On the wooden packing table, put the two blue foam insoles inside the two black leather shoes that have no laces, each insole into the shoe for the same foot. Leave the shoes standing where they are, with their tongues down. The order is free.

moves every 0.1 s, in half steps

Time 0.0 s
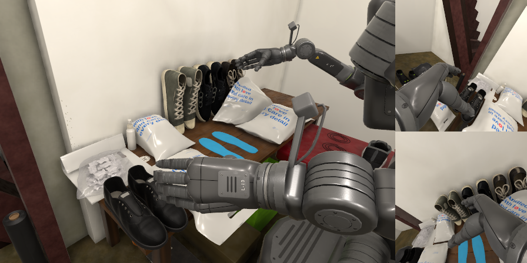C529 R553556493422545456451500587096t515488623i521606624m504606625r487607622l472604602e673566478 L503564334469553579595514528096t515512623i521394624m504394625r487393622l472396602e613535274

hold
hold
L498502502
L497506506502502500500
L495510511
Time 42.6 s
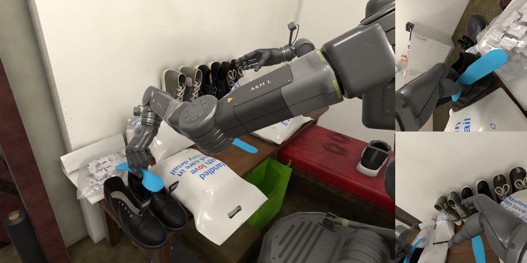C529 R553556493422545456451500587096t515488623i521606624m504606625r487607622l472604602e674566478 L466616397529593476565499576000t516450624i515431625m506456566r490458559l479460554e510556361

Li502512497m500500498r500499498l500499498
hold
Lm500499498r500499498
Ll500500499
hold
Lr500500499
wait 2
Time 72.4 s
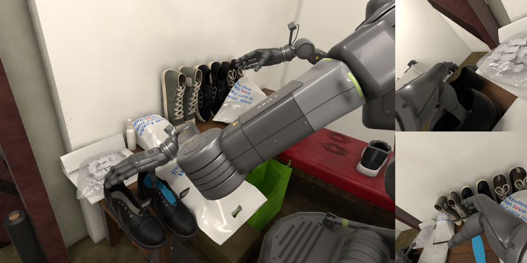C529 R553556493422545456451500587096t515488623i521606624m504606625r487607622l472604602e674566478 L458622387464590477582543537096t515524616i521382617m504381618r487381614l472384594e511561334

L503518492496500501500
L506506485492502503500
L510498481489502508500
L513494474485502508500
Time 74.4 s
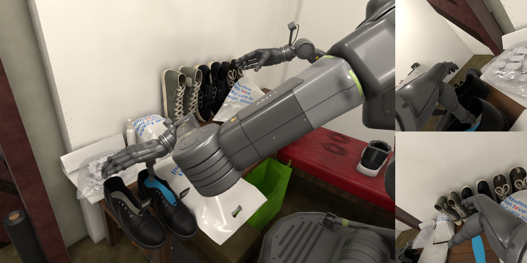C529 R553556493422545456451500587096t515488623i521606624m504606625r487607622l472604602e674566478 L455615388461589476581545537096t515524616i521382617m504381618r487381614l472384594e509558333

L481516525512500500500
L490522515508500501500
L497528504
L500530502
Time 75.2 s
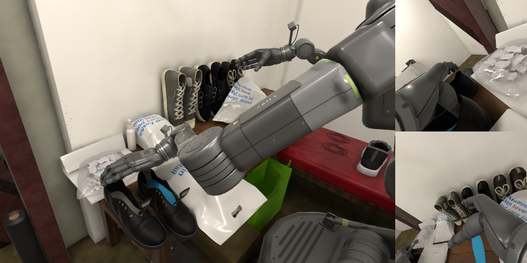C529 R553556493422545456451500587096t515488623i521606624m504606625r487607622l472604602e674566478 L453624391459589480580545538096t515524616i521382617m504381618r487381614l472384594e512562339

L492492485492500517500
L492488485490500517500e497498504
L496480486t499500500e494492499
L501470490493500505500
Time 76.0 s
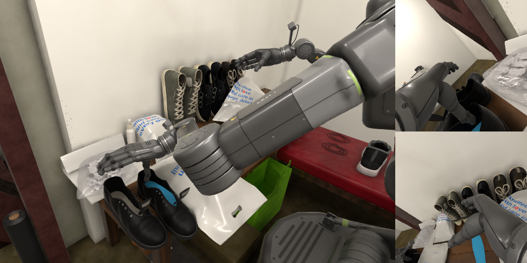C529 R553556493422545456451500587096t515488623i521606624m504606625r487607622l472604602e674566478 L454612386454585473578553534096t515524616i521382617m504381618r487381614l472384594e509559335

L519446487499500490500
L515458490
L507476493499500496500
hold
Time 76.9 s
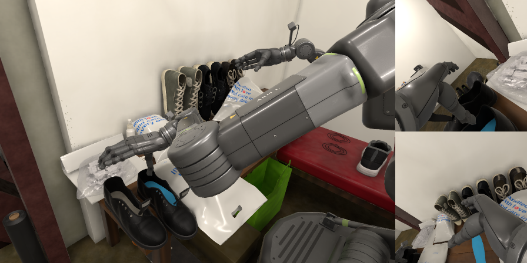C529 R553556493422545456451500587096t515488623i521606624m504606625r487607622l472604602e674566478 L456607385456586477579550536096t515524616i521382617m504381618r487381614l472384594e507556330

L486542504533498518500
L485546506533500518500
L483540510526500515500
L482528515517500510500
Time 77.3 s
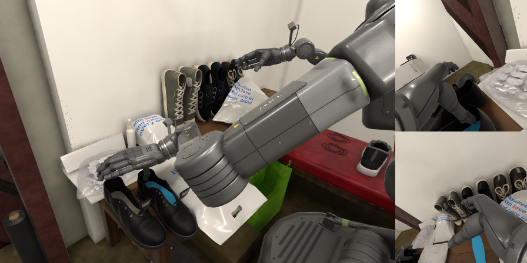C529 R553556493422545456451500587096t515488623i521606624m504606625r487607622l472604602e674566478 L452615387446584493573550546096t515524616i521382617m504381618r487381614l472384594e511560329

L478516517509500505500
L474504518
L470500518t502500500
L472500518t503500500
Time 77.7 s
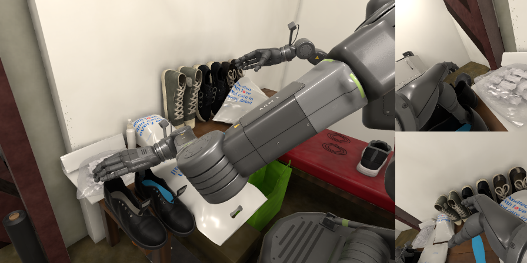C529 R553556493422545456451500587096t515488623i521606624m504606625r487607622l472604602e674566478 L447617391445583496572550548096t513524616i521382617m504381618r487381614l472384594e511561333

L472496518
L483490510t503500500
L494482501500500500500t504500500e492488501
L505464491497500494500e486478486
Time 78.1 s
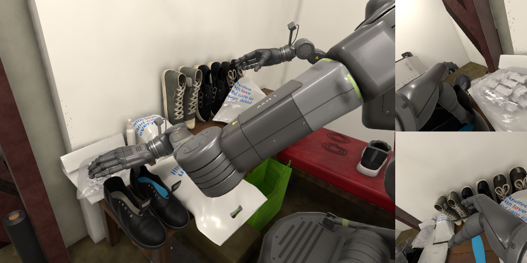C529 R553556493422545456451500587096t515488623i521606624m504606625r487607622l472604602e674566478 L444616393445583496572550548096t515524616i521382617m504381618r487381614l472384594e510561336

L509442491492500489500
L511424490488502483500t500499500
L511420492485502482500t498500500
L507428493486502484500
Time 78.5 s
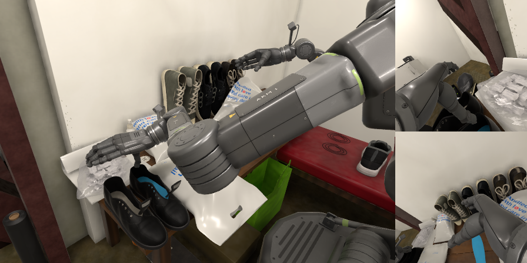C529 R553556493422545456451500587096t515488623i521606624m504606625r487607622l472604602e674566478 L446604391453588491577546544096t516524616i521382617m504381618r487381614l472384594e507555331

L505446495490500487500
L504468497495500493500
hold
hold
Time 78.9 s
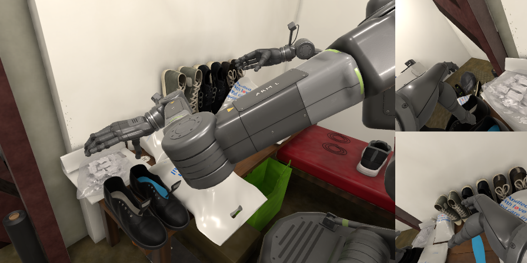C529 R553556493422545456451500587096t515488623i521606624m504606625r487607622l472604602e674566478 L447597390458590487580543542096t515524616i521382617m504381618r487381614l472384594e505552331

L500498498
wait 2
L518492485501502504500e498492482
L538484469503504506500
L566474447503506510500
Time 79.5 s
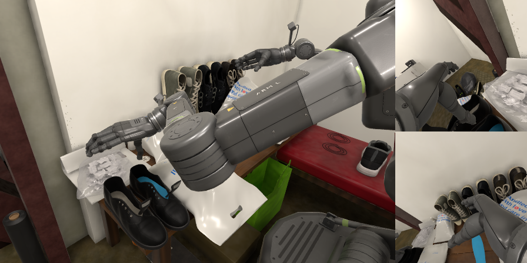C529 R553556493422545456451500587096t515488623i521606624m504606625r487607622l472604602e674566478 L448597389457589488579544541096t515524616i521382617m504381618r487381614l472384594e505551327

L584468432506508511500
L595468425508512513500
L595472423510518511500e519454399
L587484426511528509500e521436396
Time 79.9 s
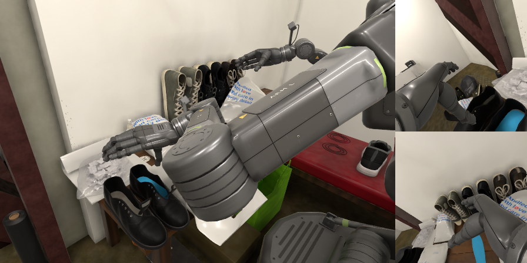C529 R553556493422545456451500587096t515488623i521606624m504606625r487607622l472604602e674566478 L466591375448586496579549537096t515524616i521382617m504381618r487381614l472384594e508545309

L579498429513534504500
L569524438512534502500
L554542452510526501500
L531558474506516499500
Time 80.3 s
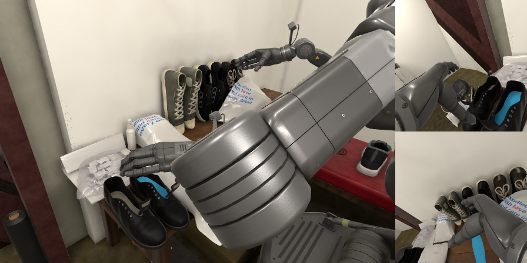C529 R553556493422545456451500587096t515488623i521606624m504606625r487607622l472604602e674566478 L479594364447584513584549524096t515524616i521382617m504381618r487381614l472384594e513534293

L511560492
L487540512500498500500
L473514526498490500500
L459488540494484501500
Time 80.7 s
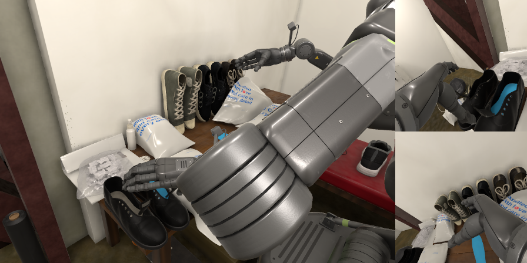C529 R553556493422545456451500587096t515488623i521606624m504606625r487607622l472604602e673566479 L478602365447584514584549524096t515524616i521382617m504381618r487381614l472384594e514539295

L454482546494482499500
L448486549494482499500e481534557
L448496547494484499500
L452510547494484499500
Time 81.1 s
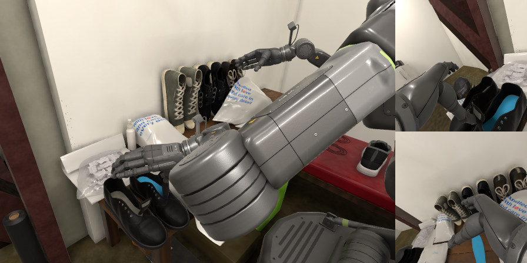C529 R553556493422545456451500587096t515488623i521606624m504606625r487607622l472604602e674566478 L468600373447585505581549531096t515524616i521382617m504381618r487381614l472384594e511545305

L455522542494482499500
L462528535494482499500
L471530528494486499500
L480526519496490499500
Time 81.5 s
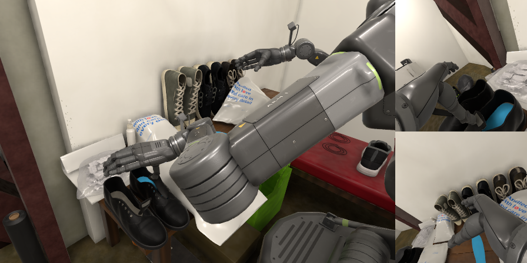C529 R553556493422545456451500587096t515488623i521606624m504606625r487607622l472604602e674566478 L460606380448585495578550538096t515524616i521382617m504381618r487381614l472384594e510554317

L487520512
L493504507
L495490507500498500500
L491470509498494500500e488492516
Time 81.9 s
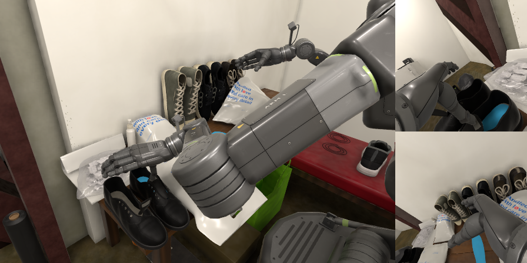C529 R553556493422545456451500587096t515488623i521606624m504606625r487607622l472604602e674566478 L458608382449586493578549540096t515524616i521382617m504381618r487381614l472384594e510555320

L487450512496490501500
L489446510496490501500
L493456507
L496472503500496500500
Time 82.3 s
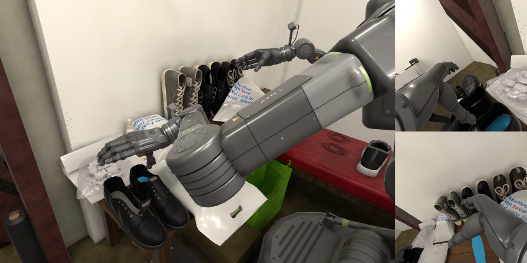C529 R553556493422545456451500587096t515488623i521606624m504606625r487607622l472604602e674566478 L456599384449586489575550543096t515524616i521382617m504381618r487381614l472384594e507553324

hold
hold
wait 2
Lt500499501i499502501m500508501r500502501
Lt500495504i497505504m499532501r499519503l500508506
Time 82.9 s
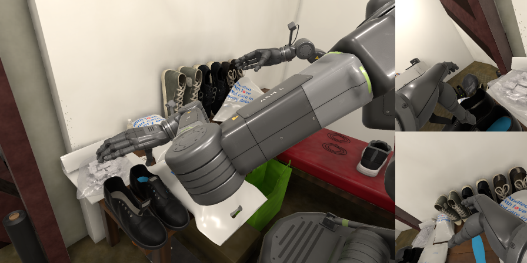C529 R553556493422545456451500587096t515488623i521606624m504606625r487607622l472604602e674566478 L456598384450586488575550544096t515524616i521382617m504383618r487381614l472384594e507553324

Lt502492506i495509506m501564480r501561492l502537513
Lt503489506i495511505m502564460r502574465l506569496
Lt500492504m501540461r503555449l507567465
Lm501514474r501522461l505540457
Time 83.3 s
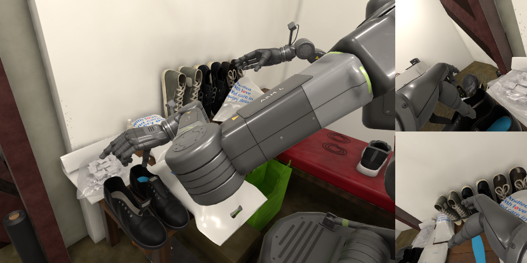C529 R553556493422545456451500587096t515488623i521606624m504606625r487607622l472604602e674566478 L456598384450586488575550544076t517514622i515393623m505453585r489457585l477452593e507553324

Lr501503485
Lm501502495r500500498l500500488
Lr501500498l500499495
hold
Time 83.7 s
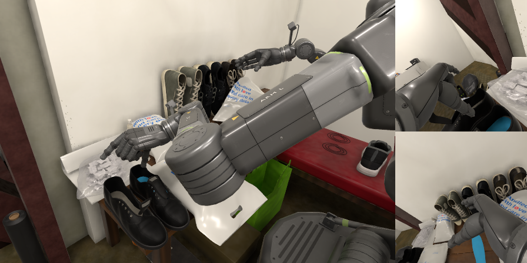C529 R553556493422545456451500587096t515488623i521606624m504606625r487607622l472604602e674566478 L456598384450586488575550544072t515512623i515394623m506456575r490460570l479462562e507553324

L502496500500502500500m500500499r500500498
L506490501500510500500r500500498l500500499
L512482502500520500500
L523472505498532498500
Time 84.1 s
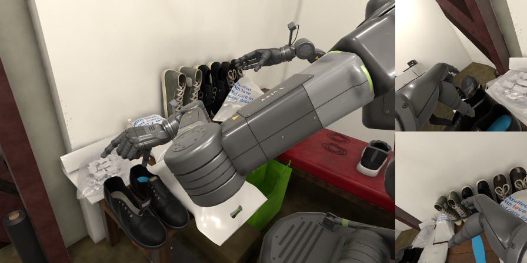C529 R553556493422545456451500587096t515488623i521606624m504606625r487607622l472604602e674566478 L457597385449586491577550539072t515512623i515394623m507457574r490460566l478461560e507552321

L536468513496542497500t500491501i500511502
L550470528491548495500t500490501
L564478544487550496500t500491501e494476483
L575484561481550494500i500504501
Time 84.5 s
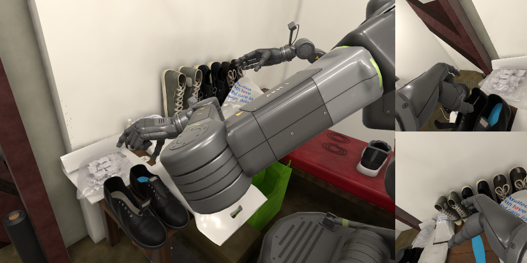C529 R553556493422545456451500587096t515488623i521606624m504606625r487607622l472604602e674566478 L465592390450587501586549512057t515503624i515405625m506457574r490460566l478461560e506547314

L582490570479548493500t500498500i500501500
L585492576477548491500
L586494573477550491500e491506538
L584492574477550493500e490504544
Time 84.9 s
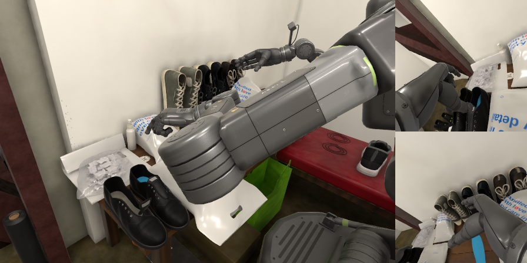C529 R553556493422545456451500587096t515488623i521606624m504606625r487607622l472604602e674566478 L481590404456590503587544477055t515501624i515406625m506457574r490460566l478461560e505548320

L584492574477548493500e490504550
L585492576477548493500e491508556
L582492572477548493500e492506560
L584496572477550493500e494506561
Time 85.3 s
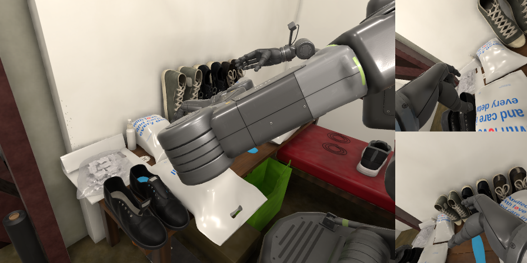C529 R553556493422545456451500587096t515488623i521606624m504606625r487607622l472604602e674566478 L497589418460592502576534444055t515501624i515406625m506457574r490460566l478461560e503549330

L582498570479550497500e496504561
L577504564482550502500e499504555
L574512557487550506500e500506548
L572518553489552510500e502506542
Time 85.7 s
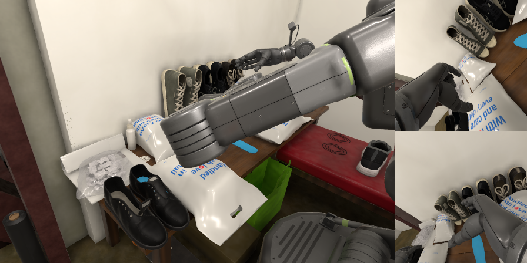C529 R553556493422545456451500587096t515488623i521606624m504606625r487607622l472604602e674566478 L512590431461592503552525419055t515501624i515406625m506457574r490460566l478461560e503550341

L569520551491552511500e503504538
L567520552492552513500e505502540
L567520552492552513500e506500542
L569522551491552511500e504498544
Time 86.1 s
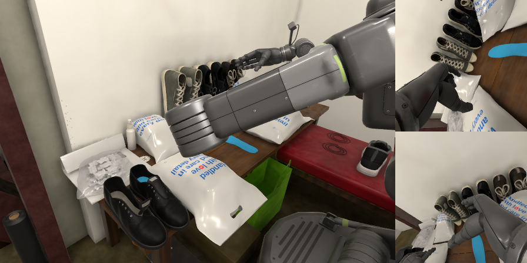C529 R553556493422545456451500587096t515488623i521606624m504606625r487607622l472604602e674566478 L525595441455589511520522405055t515501624i515406625m506457574r490460566l478461560e504550349

L567522552491552511500
L567520550491552511500
L567520550492552513500
L567520550492552513500
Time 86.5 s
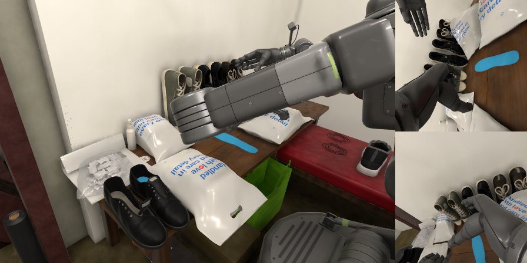C529 R553556493422545456451500587096t515488623i521606624m504606625r487607622l472604602e674566478 L538599452454586521484516403055t515501624i515406625m506457574r490460566l478461560e505550358

L567520550491552511500e506478564
L565520550489552511500
L563520548489552511500
L563518546491550511500
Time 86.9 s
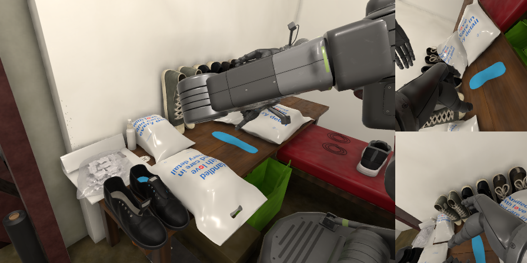C529 R553556493422545456451500587096t515488623i521606624m504606625r487607622l472604602e674566478 L551603463456584531451507413055t515501624i515406625m506457574r490460566l478461560e507545371

L554516539493542509500
L540510531495532507500
L525506519497520504500
hold
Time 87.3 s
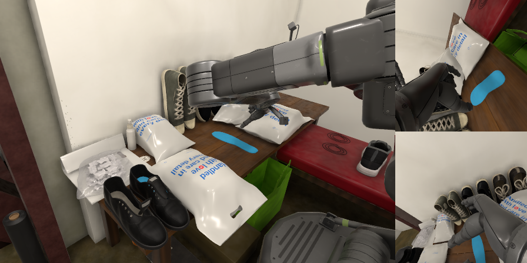C529 R553556493422545456451500587096t515488623i521606624m504606625r487607622l472604602e674566478 L559606470459583538432500426055t515501624i515406625m506457574r490460566l478461560e509541381

L504500499500504500500
hold
hold
L493508505500500498500t500499500i500501500
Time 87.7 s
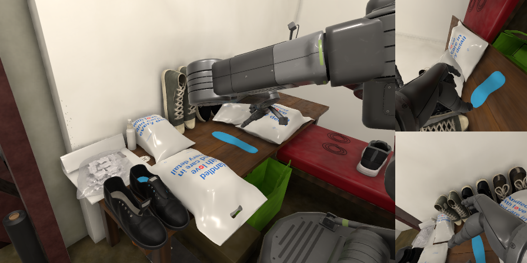C529 R553556493422545456451500587096t515488623i521606624m504606625r487607622l472604602e674566478 L560606470460583538431500428055t515501624i515406625m506457574r490460566l478461560e509541381

L484522514498500498500
L473540526496498497500e510500515
L466550533495498495500e515502520
L461556538495498493500e517502524
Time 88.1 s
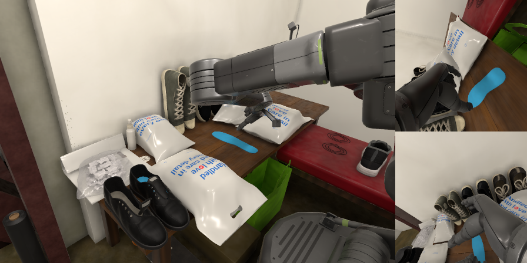C529 R553556493422545456451500587096t515488623i521606624m504606625r487607622l472604602e674566478 L555613474461585536432500427054t515500624i515407625m506457574r490460566l478461560e511541384

L461558538495500493500
L461558538495500495500
L462556535495500495500
L469552528
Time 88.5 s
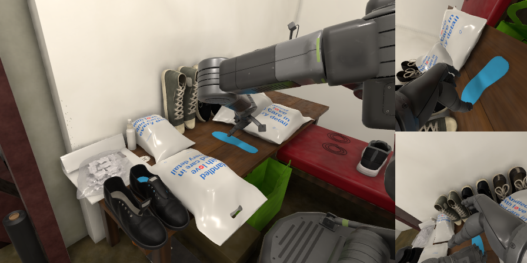C529 R553556493422545456451500587096t515488623i521606624m504606625r487607622l472604602e674566478 L548625481465588533432500427054t515500624i515407625m506457574r490460566l478461560e516542390

L475546522
L485540512
L491532505
L498522500
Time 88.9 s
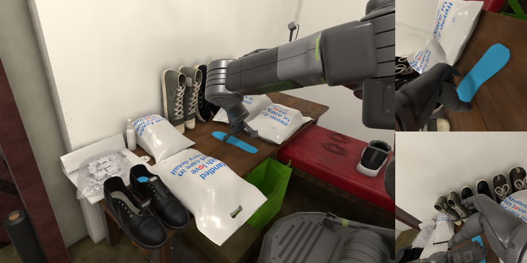C529 R553556493422545456451500587096t515488623i521606624m504606625r487607622l472604602e674566478 L544633485466588532432500427054t515500624i515407625m506457574r490460566l478461560e521544394

L498512498500500500500
L502504498
hold
Li500499500
Lt500495500i500503500
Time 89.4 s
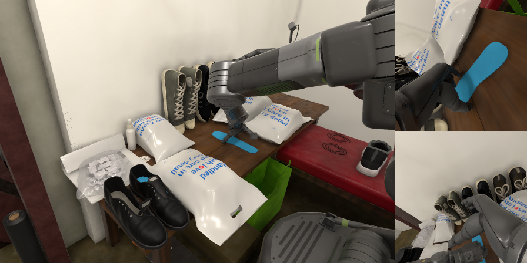C529 R553556493422545456451500587096t515488623i521606624m504606625r487607622l472604602e674566478 L544635485466588532432500427054t515501624i515407625m506457574r490460566l478461560e522545394

Lt500493500i500506500
hold
Lt501493500i501506500
Lt501493500i501507500
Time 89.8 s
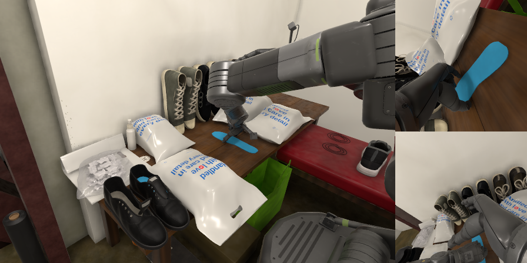C529 R553556493422545456451500587096t515488623i521606624m504606625r487607622l472604602e674566478 L544635485466588532432500427046t514494624i514411625m506457574r490460566l478461560e522545394

hold
Lt501494501i501507501
Lt501494501i501507501
hold
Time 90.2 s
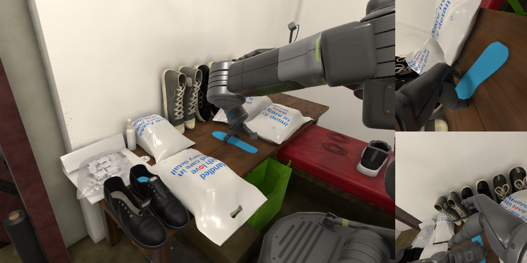C529 R553556493422545456451500587096t515488623i521606624m504606625r487607622l472604602e674566478 L544635485466588533431500427038t514489625i515416626m506457574r490460566l478461560e522545394

Lt501497500
Lt501498500
Lt501498500i500504500
Lt501497500
Lt501496500
Li501504500
Lt501496500
Lt501496500
Li501505500
Lt502496500
hold
Lt502496500i501505500
Lt501496500
Li500506500
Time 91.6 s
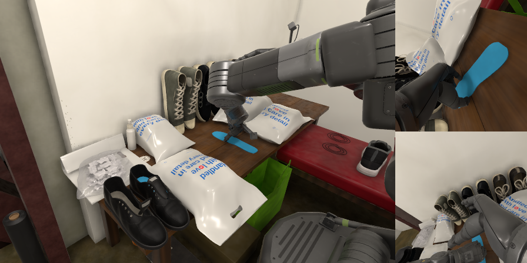C529 R553556493422545456451500587096t515488623i521606624m504606625r487607622l472604602e674566478 L544635485466588533431500427032t514485625i514420626m506457574r490460566l478461560e522545394

Lt501495500
Li501506500
Li501507500
Lt501495500
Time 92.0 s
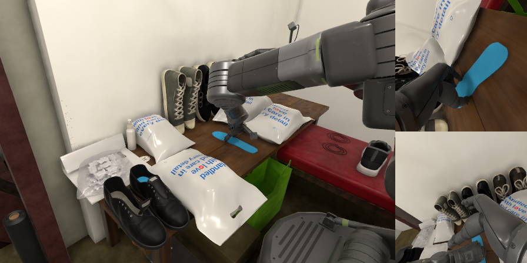C529 R553556493422545456451500587096t515488623i521606624m504606625r487607622l472604602e674566478 L544635485466588533431500427028t514483625i514423626m507457574r490460566l478461560e522545394

Li501507500
Lt501495500i501508500
Lt501495499i501509499
Lt501494499i501509499
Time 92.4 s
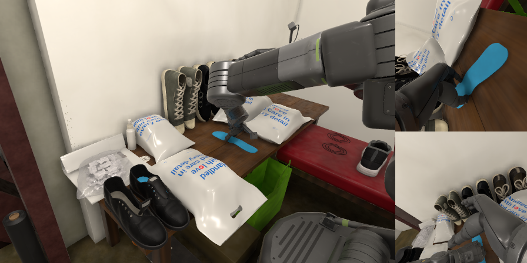C529 R553556493422545456451500587096t515488623i521606624m504606625r487607622l472604602e674566478 L544635485466588533431500427022t514479625i514428626m507457574r490460566l478461560e522545394

Li501509499
Lt501496500
Lt501496500
Li501507499
Lt501495500i501507500
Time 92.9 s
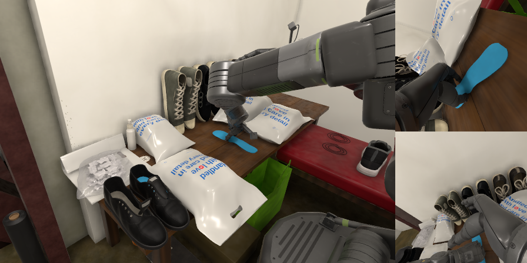C529 R553556493422545456451500587096t515488623i521606624m504606625r487607622l472604602e674566478 L544635485466588533431500427016t514476624i515432626m507457574r490460566l478461560e522545394

hold
Lt501495500i501507500
Lt500495500i501509499
Lt500495500i501510499
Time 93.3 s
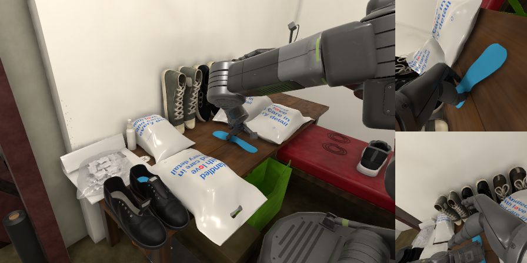C529 R553556493422545456451500587096t515488623i521606624m504606625r487607622l472604602e674566478 L544634485466588533431501427011t515472625i515435627m507457574r490460566l478461560e522545394

Lt500495500i501510499
Lt501494500i502510499
Lt501494500i502511499
Lt501493499i502511498
